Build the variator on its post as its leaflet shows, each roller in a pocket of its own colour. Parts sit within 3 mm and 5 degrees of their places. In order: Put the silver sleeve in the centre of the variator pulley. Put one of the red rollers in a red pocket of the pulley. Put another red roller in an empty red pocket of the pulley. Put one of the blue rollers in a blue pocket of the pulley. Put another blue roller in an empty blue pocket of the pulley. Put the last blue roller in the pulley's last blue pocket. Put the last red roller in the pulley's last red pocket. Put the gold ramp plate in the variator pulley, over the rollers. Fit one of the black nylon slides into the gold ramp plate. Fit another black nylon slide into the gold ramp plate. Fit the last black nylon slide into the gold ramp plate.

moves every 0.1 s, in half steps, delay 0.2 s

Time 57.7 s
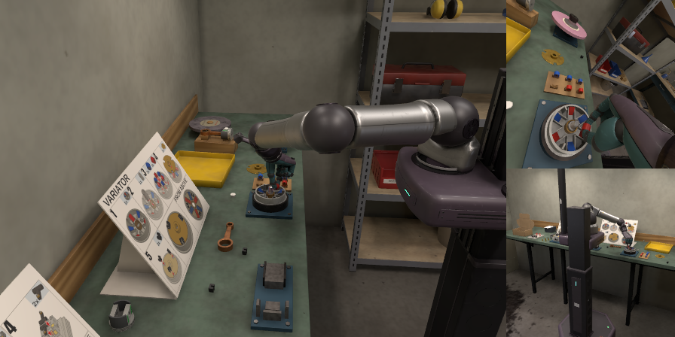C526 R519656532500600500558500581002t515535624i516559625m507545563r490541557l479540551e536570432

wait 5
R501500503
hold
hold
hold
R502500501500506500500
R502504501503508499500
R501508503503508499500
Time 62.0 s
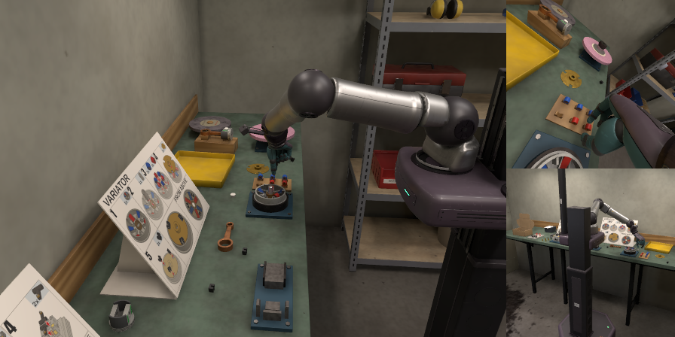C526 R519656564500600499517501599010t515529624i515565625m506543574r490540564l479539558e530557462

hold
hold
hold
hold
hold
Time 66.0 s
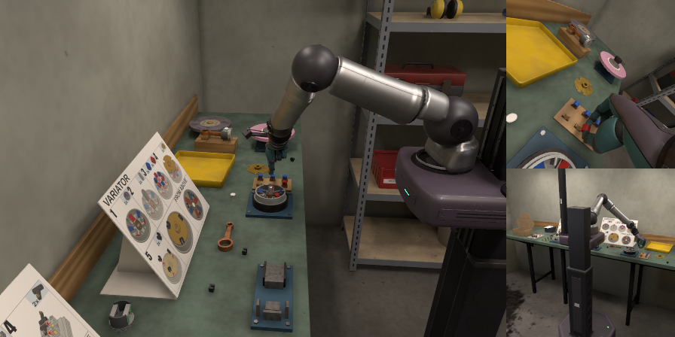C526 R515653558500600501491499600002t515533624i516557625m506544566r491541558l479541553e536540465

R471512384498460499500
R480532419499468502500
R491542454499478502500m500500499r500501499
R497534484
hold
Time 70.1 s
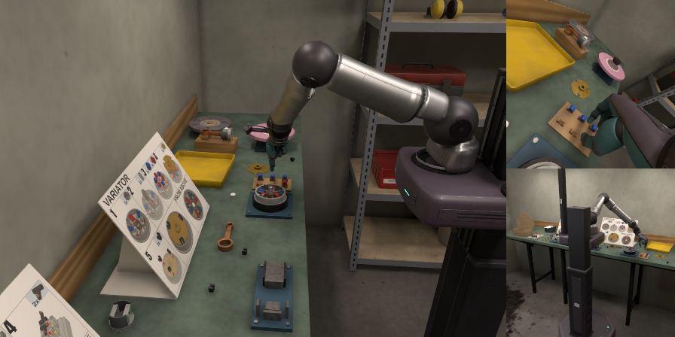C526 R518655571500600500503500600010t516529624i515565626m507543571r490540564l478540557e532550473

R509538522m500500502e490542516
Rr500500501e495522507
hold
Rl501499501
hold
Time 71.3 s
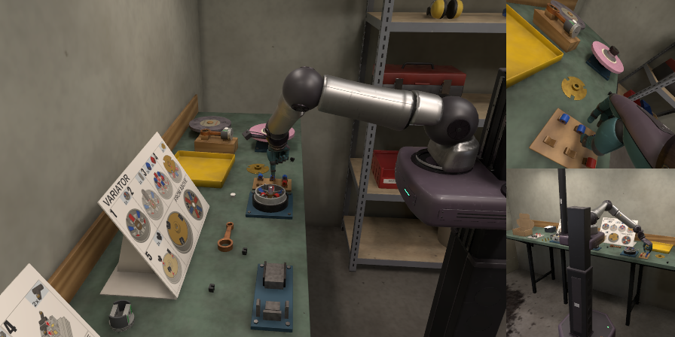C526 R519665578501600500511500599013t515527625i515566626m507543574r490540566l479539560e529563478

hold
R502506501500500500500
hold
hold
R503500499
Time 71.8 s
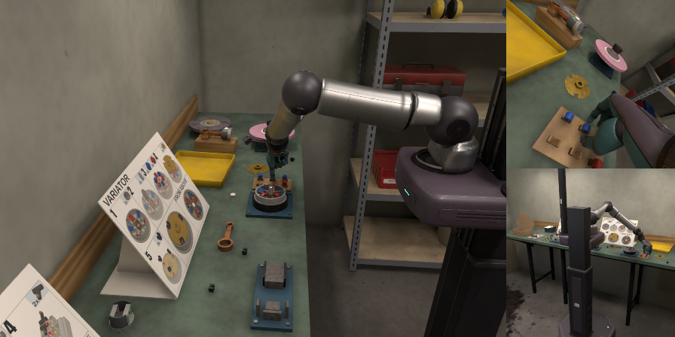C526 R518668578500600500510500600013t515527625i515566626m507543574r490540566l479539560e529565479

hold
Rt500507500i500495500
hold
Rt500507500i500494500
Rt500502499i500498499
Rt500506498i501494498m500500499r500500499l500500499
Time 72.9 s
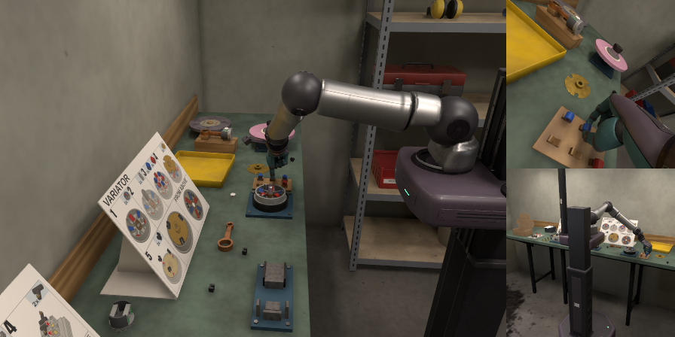C526 R518668578500600500510500599001t515535624i516559625m507543571r490540563l479539557e529565479

R501460498500506500500m500500497r500500497l500500498
R500438494500514500500m500500497r500500497l500500498
R496426475500524500500
R489422445500534500500i501489496m500500497r499501497l500501498
R481434415500540500500
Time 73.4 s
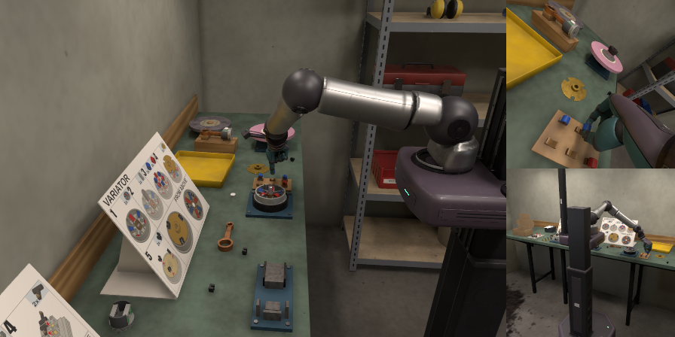C526 R518660577500600500516500599001t515535624i516559625m507544567r491540559l479540553e529562474

R478452395500542500500e503534382
R475468385500544500500t502511497m500501498r500501499l500501499
R474482381501544498500
R473496383499542497500
R477514390499540497500r500501499
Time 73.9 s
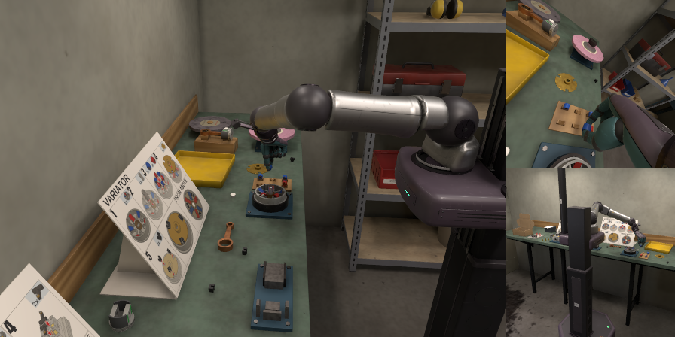C526 R513650556499600501545500589002t515535624i516559625m507545563r490541557l478541551e530567451

R481530415498534499500
R491542448500524500500
R497538478
R500526494498506499500
hold
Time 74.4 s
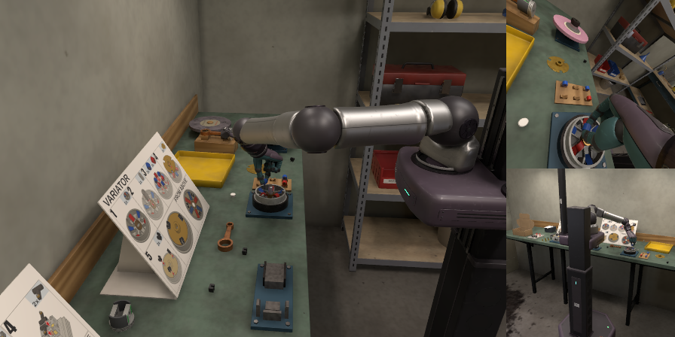C526 R509655540500600501563499578002t515535625i516559625m507545563r490542556l478541551e532574442

hold
hold
hold
R501502503499502504500
R503504503496502505500
R503508503
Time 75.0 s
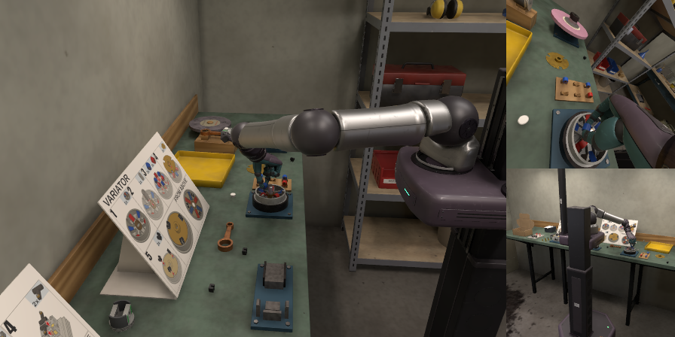C526 R509657540500600500564500577002t515535625i516559625m507545563r490542556l478541551e532575443

R503512503
R501514503500502500500
R502514501e500518500
R502516501e501516498
R502514501e501514498
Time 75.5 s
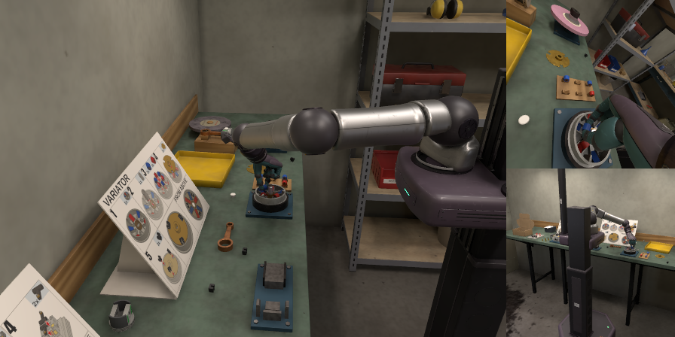C526 R509660540499600499565502576002t515535625i516559625m507545563r490542556l478541551e531575444

R502508501e500506500
Re500504500
hold
hold
hold
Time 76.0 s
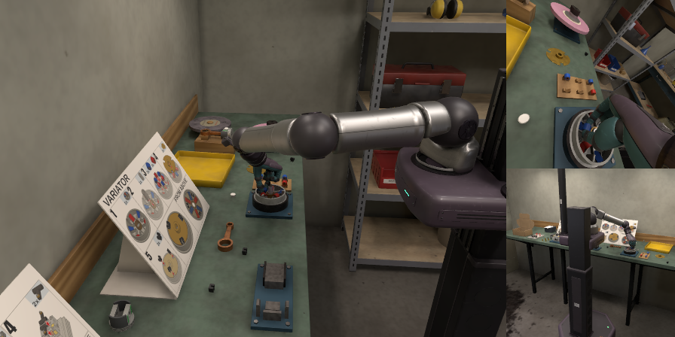C526 R509661540499600499565502576002t515535625i516559625m507545563r490542556l478541551e531577444

hold
Rt501506498i501495498
Rt500499500i500499500
Rt500498500i500502500
Rt500496500i500504500
R501500503t500496500
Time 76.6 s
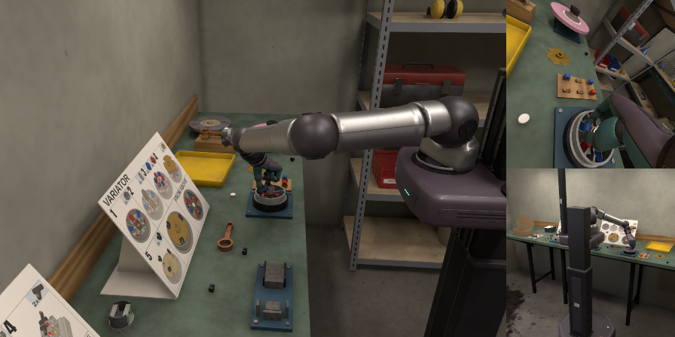C526 R509661540499600499565502576004t515533625i516560625m507545563r490542556l478541551e531577444

Rt500497500
Ri499502500
Ri499502500
R502488501
R504468501
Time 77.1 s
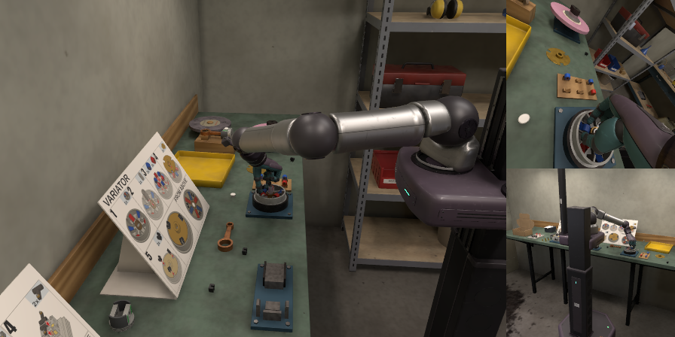C526 R509661540499600499565502576009t515530625i515564625m507545563r490542556l478541551e531577444

R502450513500494500500
R503438535500484500500
R502446562500472500500t500499500i500499500m500501503r500500503l500500503
R503466584500464500500m500499504r500499504l500499503e490474545
R502486596500458500500m499499508r500498507l501498506
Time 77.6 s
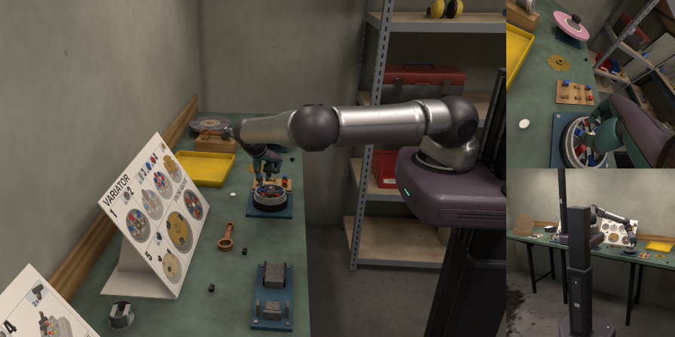C526 R509653545499600499559502580010t515530625i515565625m507545563r490542557l478541551e531571446

R500502602502456501500
R500510604502456501500r500500504l500500503
R500516604502456501500m500500502r500500502l500500502
R502522598502456501500m500500502r500500502l500500502
R502530592504458501500m500500502
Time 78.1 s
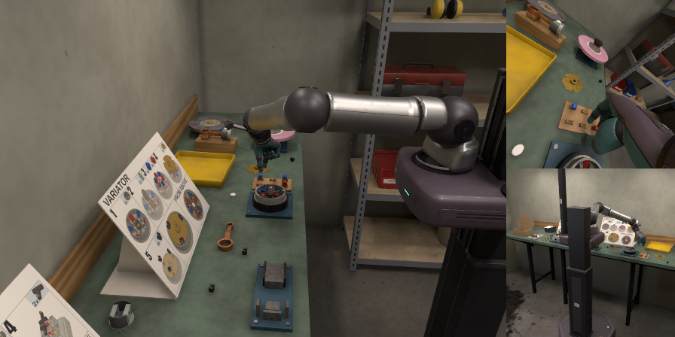C526 R509652565500600498532501595010t515529625i515565625m506544571r490541564l478540558e528567461

R502538573504466501500m500500502
R501544545502478501500m500500502r500500501
R502540520
hold
R500510500
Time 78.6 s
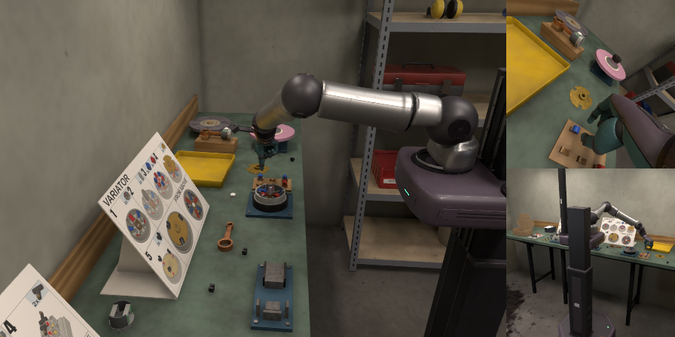C526 R509660579500600499511500599010t515529625i515564625m506543574r490540566l479540559e528566476

hold
hold
hold
R498514499500498500500t500498500i500502500
R492530499502498501500
R492538499e496540501
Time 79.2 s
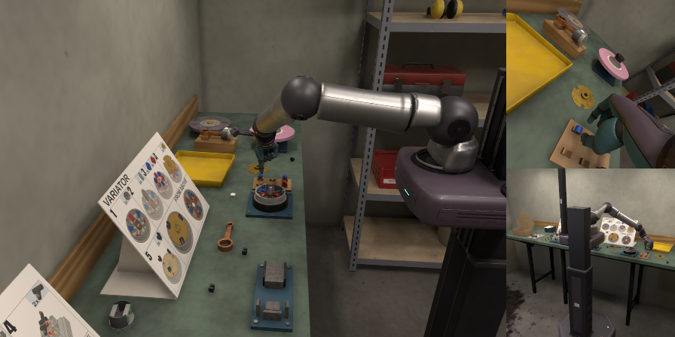C526 R508662579500600500510500599010t515529625i515564625m506543574r490540566l479540559e528567477

R496534499e496536499
R500520500
hold
R502502501
hold
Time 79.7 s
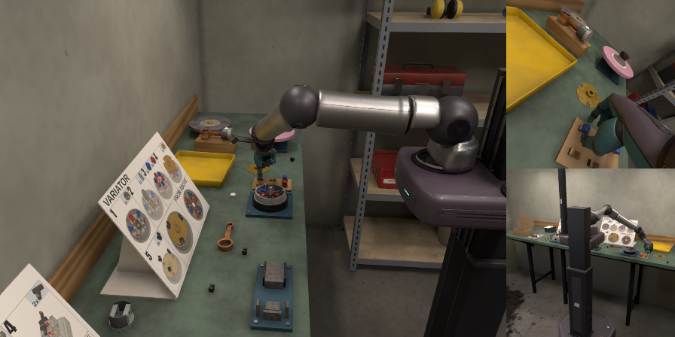C526 R507668579500600500510500600013t515527625i515566625m506543574r490540566l479540559e528572477

hold
Rt500506500i501491501
hold
Rt500506500i500495500
Rt500505500i500497499
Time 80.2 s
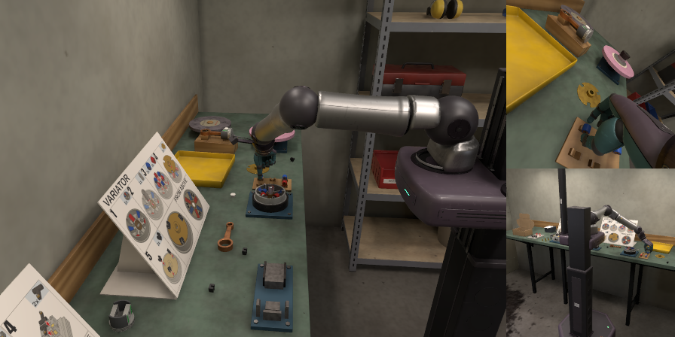C526 R507668579500600501510500600006t515531625i516560626m506543574r490540566l479540559e528573477

Rt500504499i500493498
Rt501508497i502489496m500500497r500500497l500500498
Rt501511496i502486495
Ri502488496m500500497r500500497l501500497
R503492499t501512496m500500497r500500497
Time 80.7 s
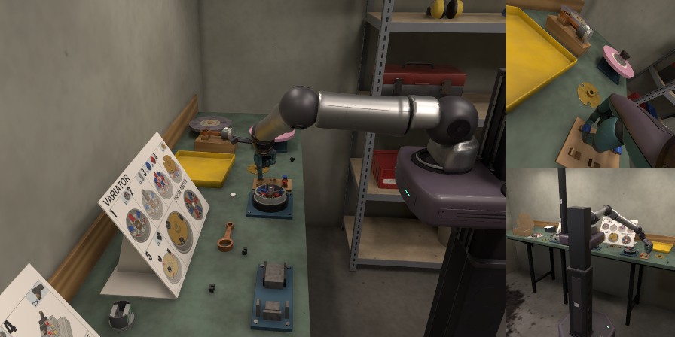C526 R507668579500600500510500600003t515532624i516557625m506544572r490540564l478540558e528573477

R503478499m500500497r500500497l501501498
R503462499500494500500m500500497r500500497l500500498
R503452499500482500500
R503448492500470500500m500500497r500500497l500500498
R505446485500460500500
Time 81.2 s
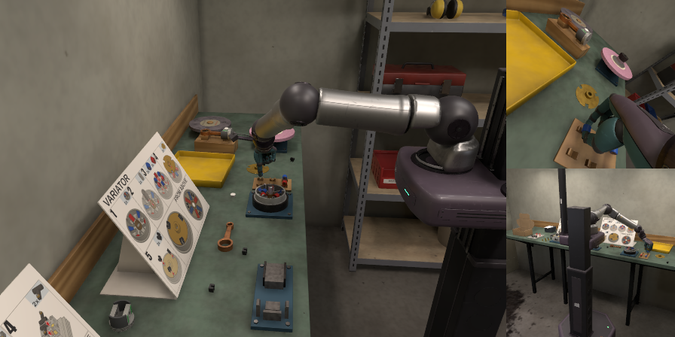C526 R507664579500600501506500600002t515533624i516557626m506544568r490540560l479540555e528567477

R505448472500454500500
R508454458500452500500m500500497r500501498l500501498
R508464448498452499500
R508472441498452499500
R507478437500452500500m500501498r499501499l500501499
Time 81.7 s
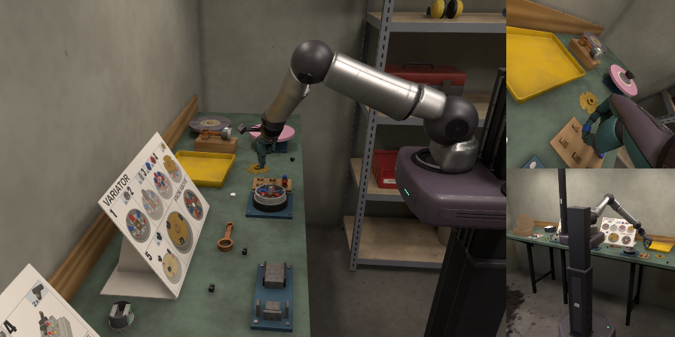C526 R508654573500600500475500597002t515533624i516557626m506544564r491541557l479541552e537542485

R508482435499452502500
R508484435499450502500
R508486435499450502500r500502499
R506488434499450502500
R506490434499452502500
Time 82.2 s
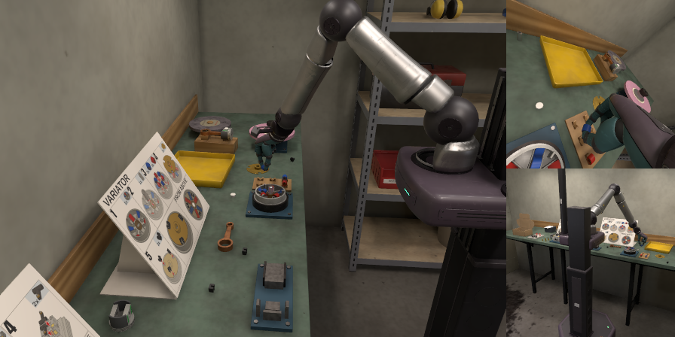C526 R510651560500600500444500583003t515533624i516557626m506545563r490542556l478542551e556523503

R506492434499452502500
R508494435499452502500
R508496435500452500500
R510496436500452500500
R509498433498452499500
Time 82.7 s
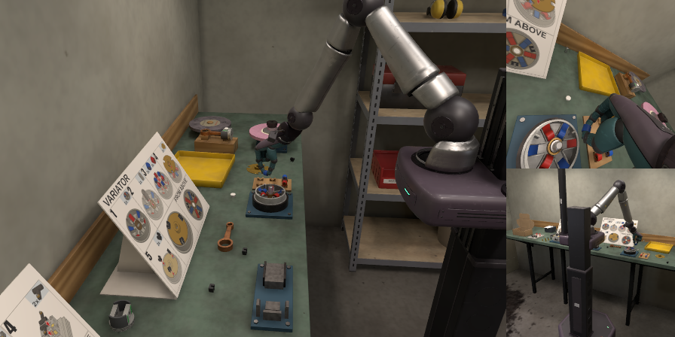C526 R511650546500600500419500558003t515533624i516557626m506545563r490543555l478542551e570519515

R511502434497452501500
R509510438497452501500
R508520446499454502500
R506530460500462500500
R504536476500472500500
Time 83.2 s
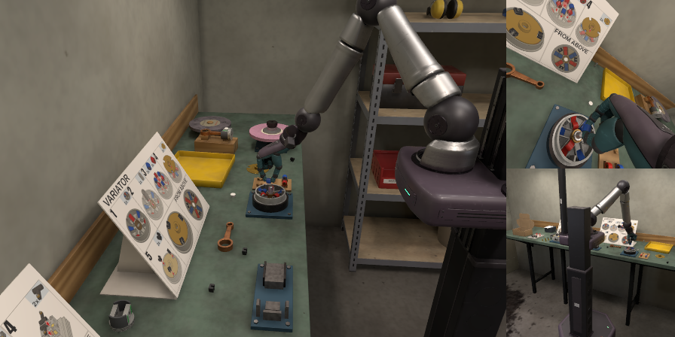C526 R513651533500600500404500527003t515533624i516557626m506545563r490543555l478542551e580521526

R502532488
R504522495499492502500
hold
R503502499
hold
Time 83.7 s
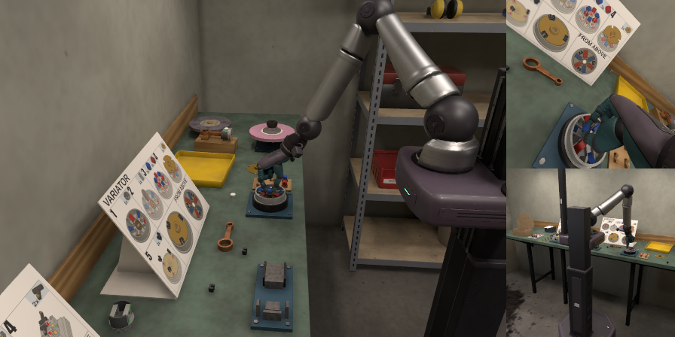C526 R513657530500600500401500514003t515533624i516557626m506545563r490543555l478542551e582527532

hold
R501502496499504497500
R502506494499506497500
R502508494499506497500
R501510496501504498500
R503512499
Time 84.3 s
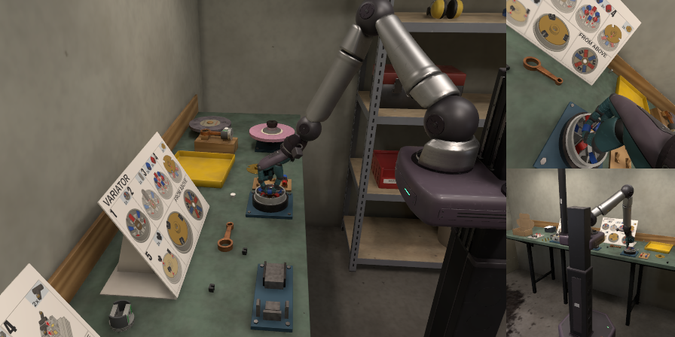C526 R513658530501600499401501516003t515533624i516557626m506545563r490543555l478542551e580527531

R503514499
R503514499
R503514499
R503510499
hold
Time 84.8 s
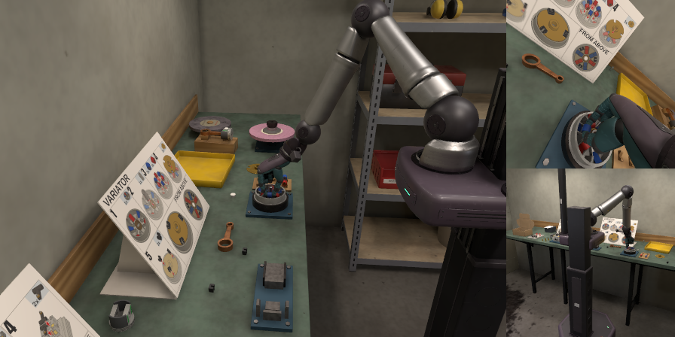C526 R513661530502600500402502517003t515533624i516557625m506545563r490543555l478542551e578529531

hold
hold
hold
hold
R501498498
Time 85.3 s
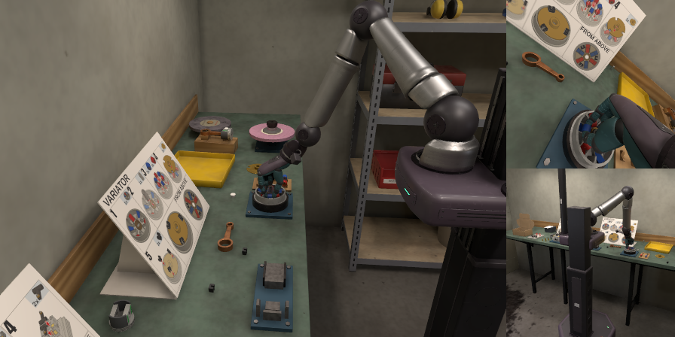C526 R513662530501600500402502517003t515533624i516557626m506545563r490543555l478542551e577530532

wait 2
Rt501506498i501494498
Rt500501500i500500501
Rt500498500i500502500
Rt500496500i500504500
Rt500496500i499504499
Ri499504500
R501498496t500501500i499503500
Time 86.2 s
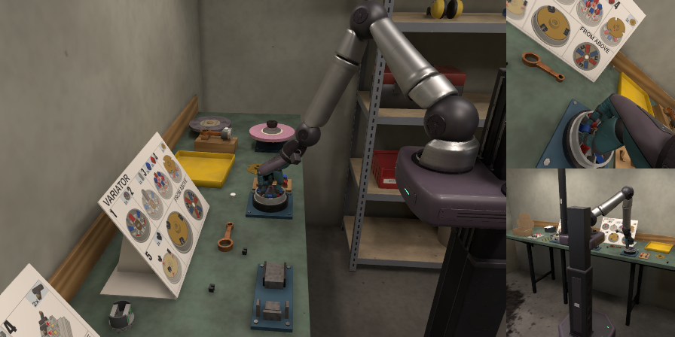C526 R513662530501600500402502517008t515529624i516560625m506545563r490543555l478542551e577530532

Ri499503500
R501486498
R503464499
R503448503500492500500i500502500
R508444513500480500500
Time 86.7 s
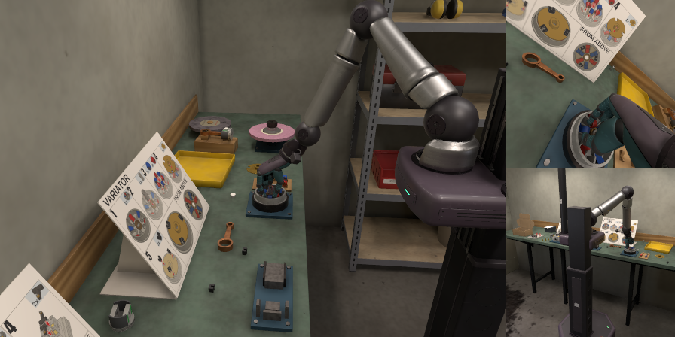C526 R513660530501600500402501517009t515530624i515564625m506545563r490543555l478542551e578528531

R512454525500468500500t500499500m500499504r500498504l500499503
R514466539500460500500r500499503
R516478546499456502500m500499508r500498507l501498506
R516486550499454502500m500500505r500499504l500499503
R518490551499452502500l500500503e607592569
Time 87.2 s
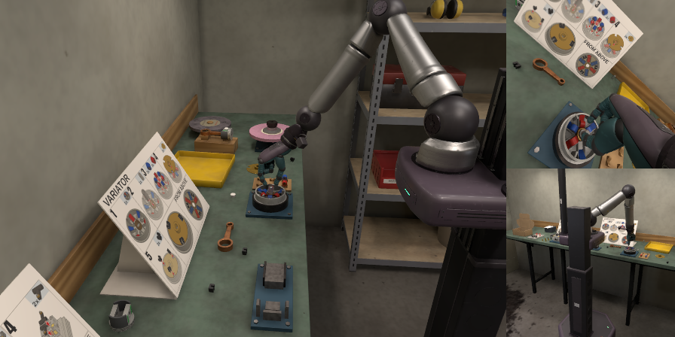C526 R514651535502600500400502496010t515529624i515565625m507544567r490542559l478541554e596530540

R518494551499452502500m500500502r500500502l500500502e590594557
R519498549499452502500m500500502r500500502e571592546
R519500549499452502500m500500502r500500502e553590537
R519504549500452500500m500500502r500500502l501500501e541584529
R519504549500454500500m500500502
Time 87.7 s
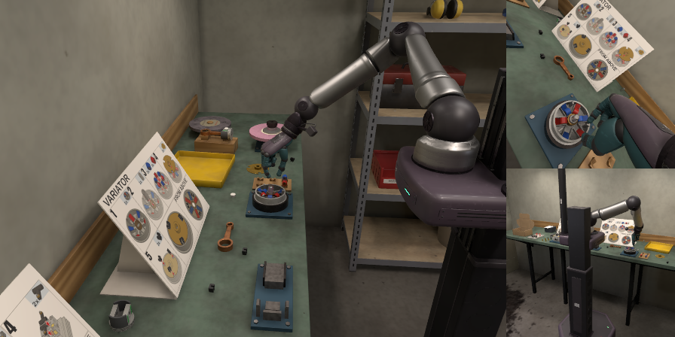C526 R518650545501600500408501462010t515529624i515565625m507543572r490541564l478540558e614549552

R518504546500454500500r500500502
R518504546500452500500r500499501l500499501
R518506546499452502500
R518506546499452502500
R518506546500452500500
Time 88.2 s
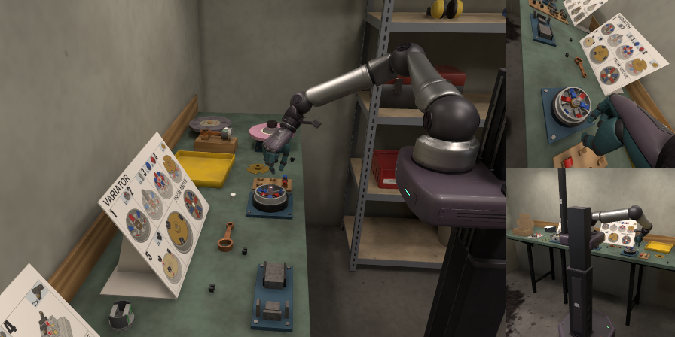C526 R521651556500600500426500433010t515529624i515565625m507543573r490540566l479539559e616563556

R516506546500452500500
R516506546500452500500
R517508548500454500500
R518510546500452500500
R516512546501452498500
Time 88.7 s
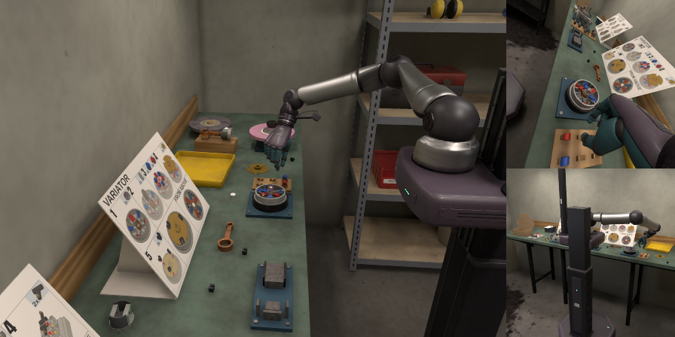C526 R524653566499600500453500412010t515529624i515565625m507543574r490540566l478539559e609571557

R516516544501452498500
R515520541501454498500
R513528530500462500500
R509534518500476500500
R506534506500488500500
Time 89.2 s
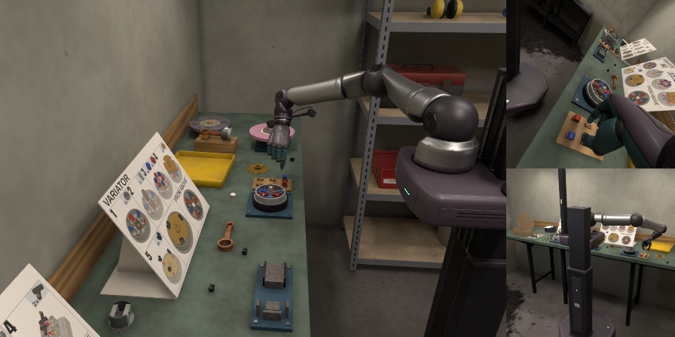C526 R527657576500600500484500401010t515529624i515565625m507543574r490540566l478539559e596578555

R504522501
hold
hold
hold
hold
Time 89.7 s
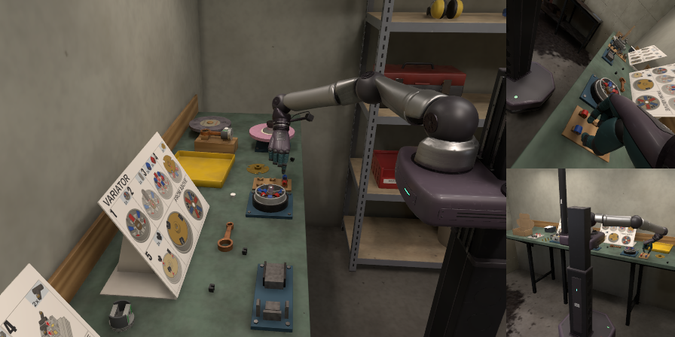C526 R528662577500600499490499401010t515529624i515565625m507543574r490540566l478539559e593581554

R507514498t501498500i500501500
R511528498503498499500
R513536498
R509532499t500499500e501526498
R505522498e501520498
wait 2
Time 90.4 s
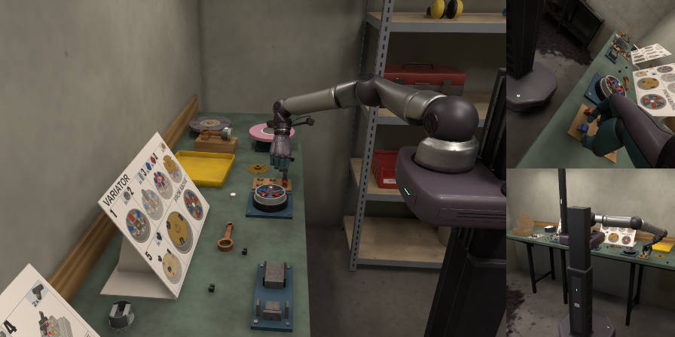C526 R529667577500600500490500400012t515527624i515566625m507543574r490540566l478539559e593585554

hold
hold
Rt500504500i500495500
R501498498
Ri500495500
Rt500503500i501495500
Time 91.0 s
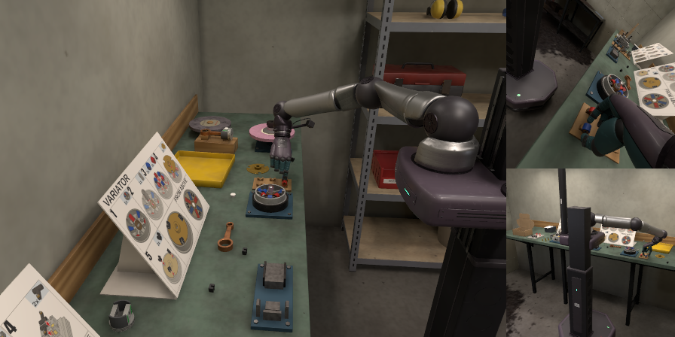C526 R529668577500600500490501400008t515530624i515563625m507543574r490540566l478539559e593585554

Rt500503500
Ri500497500
Rt499500500
Rt500504499i501494498r500500499l500500499
Rt501508497i502490496m500500497r500500497l501500497
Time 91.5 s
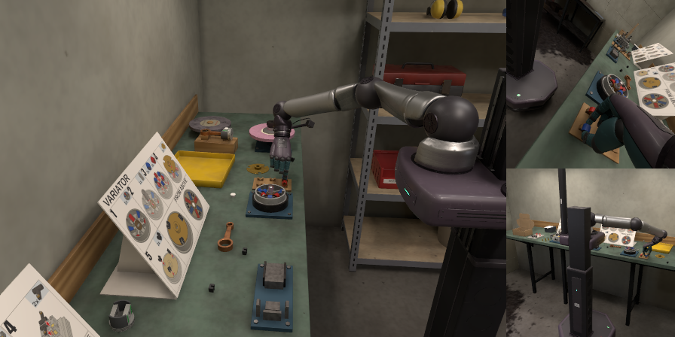C526 R529668577500600500490500400004t515532624i516559626m507543574r490540566l478539559e593586554

Rt501511497i502489496
R503492499m500500497r500500497l501501497
R503480499t501511497m500500497r500500497l501501497
R501458496500496500500m500500497r500500497
R499436491500488500500i501490497m500500497r500500497l500500498
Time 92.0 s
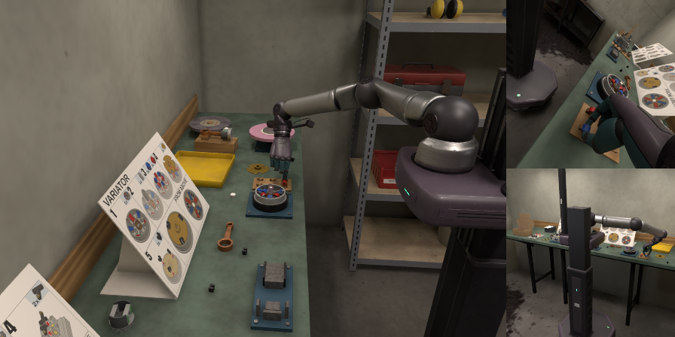C526 R529667577501600500490500400003t515533624i516557625m507544570r490540562l479540556e593585554

R495422473500478500500m500500497r500500497l500500498
R488422445500470500500
R479434414500466500500m500500497r500501498l500501498
R474450393499464502500e496458499
R471468382497462501500e489468494
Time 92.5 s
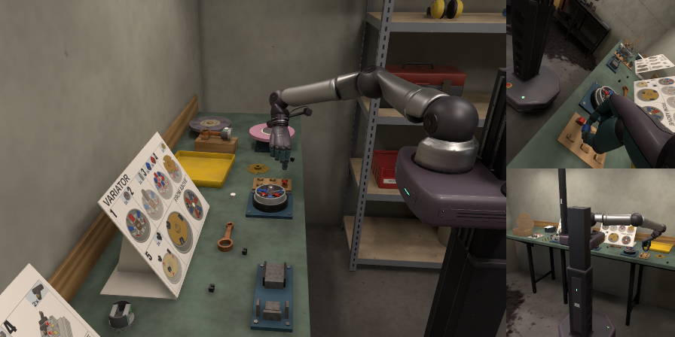C526 R527654570500600501506501400003t515533624i516557625m507544566r491540558l479540552e594574554

R471480377498462499500m500501498r499501499l500501499e479482493
R472496380498462499500e465488490
R473512389500464500500e462498489
R478528412499470502500r500501499
R488540445500480500500
